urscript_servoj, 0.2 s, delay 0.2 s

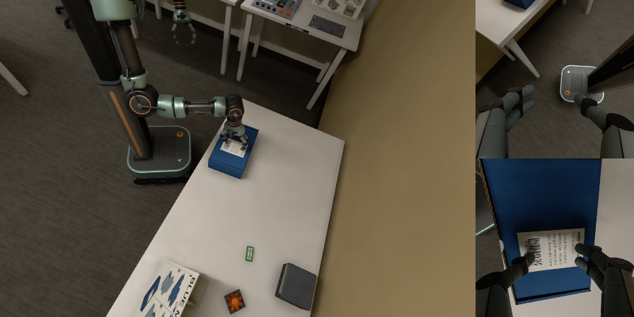R joints 0 26 92 22 -84 27, 449 -402 903, 13 -6 -99, 89 -43 14, 61, tips 0 -39 146, 12 39 147, -12 39 147. L joints -45 49 131 61 -58 21, 234 217 978, 9 -52 -85, -100 -5 -8, 59, tips 0 39 145, 12 -38 147, -12 -38 146. Torso joints 892. Base. Camera 279 -949 1753, 18 47 -86, 98 -12 14
servoj([0.0044, 0.4529, 1.5973, 0.3879, -1.4686, 0.4660]) # right
rq_move(131) # right
set_thumb([0.000, -0.039, 0.146]) # right
set_index([0.012, 0.039, 0.147]) # right
set_middle([-0.012, 0.039, 0.147]) # right
servoj([-0.7831, 0.8533, 2.2919, 1.0717, -1.0149, 0.3711]) # left
rq_move(135) # left
set_thumb([0.000, 0.039, 0.145]) # left
set_index([0.012, -0.038, 0.147]) # left
set_middle([-0.012, -0.038, 0.146]) # left
set_torso([0.892])
set_base([0.000, 0.000, 0.0000])

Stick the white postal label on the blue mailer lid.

servoj([0.0030, 0.4378, 1.5567, 0.3754, -1.4231, 0.4533]) # right
rq_move(132) # right
set_index([0.012, 0.040, 0.147]) # right
servoj([-0.7768, 0.8446, 2.2912, 1.0691, -1.0257, 0.3701]) # left
rq_move(134) # left
